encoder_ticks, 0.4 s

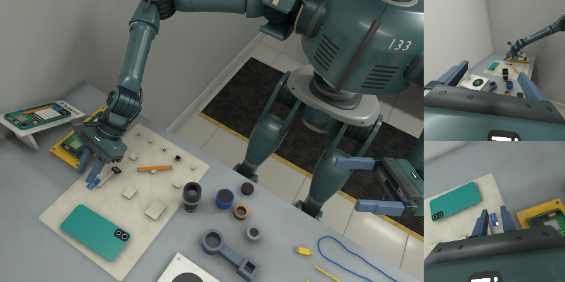R joints 73 65 -94 88 -134 38 56, 596 -426 48, 67 -11 -73, -16 -99 0, 27. L joints 9 12 8 137 -104 74 -49, 403 103 277, 49 -87 -7, -83 -44 -36, 110. Torso joints 378. Base. Camera 808 -13 773, -54 -24 -81, -53 84 11
2873,2790,981,3050,524,2485,2687,27,2150,2187,2137,3602,870,2893,1488,110,378,0,0,2048

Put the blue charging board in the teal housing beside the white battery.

2872,2781,962,3013,612,2400,2540,27,2150,2187,2136,3602,870,2893,1487,110,378,0,0,2048
